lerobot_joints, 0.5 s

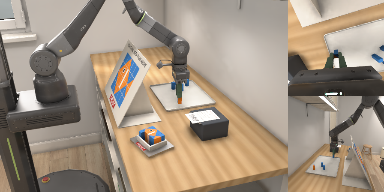R joints 8 54 73 0 53 2, 625 -150 69, 0 0 -100, 18 98 0, 15. Torso joints 478. Base. Camera 163 -1298 650, 23 87 -43, 96 -27 -3
{"j1.pos": 8.4, "j2.pos": 54.3, "j3.pos": 72.7, "j4.pos": -0.3, "j5.pos": 52.6, "j6.pos": 2.2, "grip.pos": 14, "t1.pos": 477.8, "forward.pos": 0.0, "left.pos": 0.0, "turn_left.pos": 0.0}

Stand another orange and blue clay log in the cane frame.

{"j1.pos": 18.7, "j2.pos": 49.2, "j3.pos": 68.3, "j4.pos": 3.9, "j5.pos": 63.2, "j6.pos": -18.4, "grip.pos": 11, "t1.pos": 477.7, "forward.pos": -0.1, "left.pos": -0.1, "turn_left.pos": 0.0}
